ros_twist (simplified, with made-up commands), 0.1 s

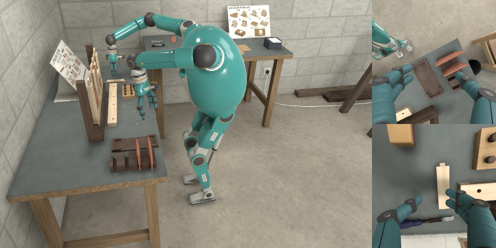R 545 -433 833, 1 -2 -100, 4 100 -2, 46, tips 0 -32 146, 12 31 147, -12 31 146. L 372 390 1004, -16 10 -98, 51 86 1, 84, tips 0 51 145, 12 -50 147, -12 -50 147. Base. Camera 431 1511 1703, -17 -80 -57, -98 20 1

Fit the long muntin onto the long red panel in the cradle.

right_twist: {linear: {x: 0.000, y: -0.011, z: -0.002}, angular: {x: 0.03, y: 0.02, z: 0.01}}
right_gripper: {position: 0.046}
right_thumb: {thumb_x: 0.000, thumb_y: 0.000, thumb_z: 0.000}
right_index: {index_x: 0.000, index_y: 0.000, index_z: 0.000}
right_middle: {middle_x: 0.000, middle_y: 0.000, middle_z: 0.000}
left_twist: {linear: {x: 0.000, y: 0.000, z: 0.000}, angular: {x: 0.00, y: 0.00, z: 0.00}}
left_gripper: {position: 0.084}
left_thumb: {thumb_x: 0.000, thumb_y: 0.000, thumb_z: 0.000}
left_index: {index_x: 0.000, index_y: 0.000, index_z: 0.000}
left_middle: {middle_x: 0.000, middle_y: 0.000, middle_z: 0.000}
cmd_vel: {linear: {x: 0.000, y: 0.000}, angular: {z: 0.00}}
